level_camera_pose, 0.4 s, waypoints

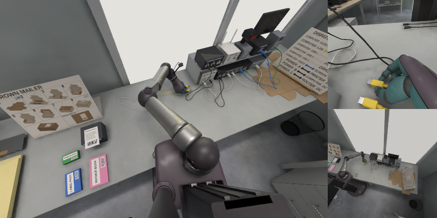R 180 737 577, 66 74 12, 18 0 -98, 3, tips 16 33 124, 16 59 125, 7 44 66, -10 40 59, -21 40 53. Base. Head -6 61. Camera 751, 0 87 49, 100 0 0
R545684394566574512518500402003t500500500i500500500m500500500r500500500l500500500 B500500500 E500500

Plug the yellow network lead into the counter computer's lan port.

R545663394567572519527500404000t501511497i502489497m500500497r500501498l500501498
